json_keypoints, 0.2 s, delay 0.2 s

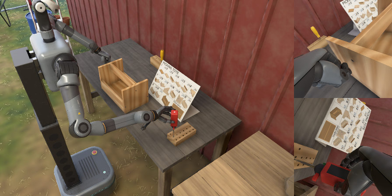R 555 -471 998, 72 -55 -43, 61 80 -1, 35, tips 17 21 123, 26 72 125, 6 72 125, -15 73 121. L 472 366 943, -9 -23 -97, -94 34 1, 0, tips 38 -63 103, 25 -43 64, 6 -41 65, -13 -38 59. Base. Camera -81 -1274 2048, 37 66 -66, 86 -51 -1
{"right": {"points": [469.1, -404.6, 1049.7, 538.6, -492.5, 998.6, 571.9, -448.8, 998.3], "thumb": [16.9, 20.7, 123.2], "index": [25.8, 71.9, 125.2], "middle": [5.6, 72.4, 124.8], "ring": [-14.9, 72.8, 120.5]}, "left": {"points": [482.4, 393.4, 1059.1, 462.4, 369.2, 942.8, 481.2, 362.4, 942.7], "thumb": [37.7, -62.8, 102.8], "index": [24.8, -42.7, 64.3], "middle": [5.6, -40.6, 64.6], "ring": [-13.0, -37.8, 59.3]}, "base": [0.0, 0.0, 0.000]}

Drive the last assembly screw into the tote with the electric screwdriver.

{"right": {"points": [468.8, -405.3, 1051.5, 542.7, -487.3, 1000.3, 566.9, -455.4, 1000.0], "thumb": [24.1, 72.1, 98.1], "index": [22.8, 39.5, 113.0], "middle": [5.6, 53.4, 117.7], "ring": [-16.9, 66.6, 119.5]}, "left": {"points": [482.7, 393.2, 1059.0, 462.3, 369.1, 942.8, 481.7, 362.1, 942.6], "thumb": [37.2, -64.9, 102.1], "index": [24.9, -42.7, 64.0], "middle": [5.6, -40.8, 64.2], "ring": [-12.8, -37.9, 59.3]}}
